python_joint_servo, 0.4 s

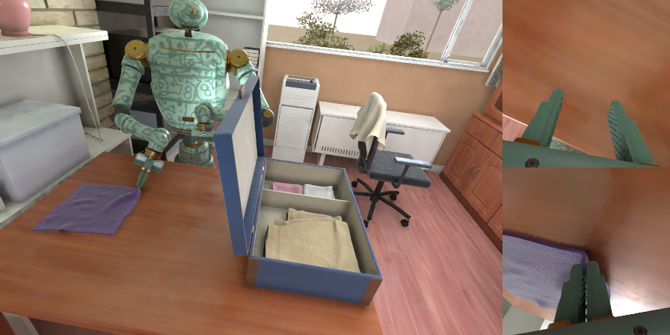R joints 43 15 -64 84 41 -113 83, 526 -145 30, 46 -36 -82, -5 90 -42, 4. L joints 47 32 -79 126 63 -121 -52, 375 103 91, 42 2 -91, 7 -100 1, 47. Torso joints 361. Base. Camera 1453 234 709, -85 8 -52, 4 100 9
right.servo_j([0.755, 0.268, -1.110, 1.461, 0.717, -1.964, 1.453])
right.gripper.move(0.004)
left.servo_j([0.815, 0.564, -1.371, 2.199, 1.096, -2.104, -0.914])
left.gripper.move(0.047)
torso.move(0.361)
base.move(0.000, 0.000, 0.000)

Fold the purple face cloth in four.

right.servo_j([0.861, 0.125, -1.163, 1.230, 0.681, -1.812, 1.340])
right.gripper.move(0.001)
left.servo_j([0.816, 0.565, -1.371, 2.202, 1.098, -2.106, -0.913])
base.move(-0.028, -0.011, -0.063)
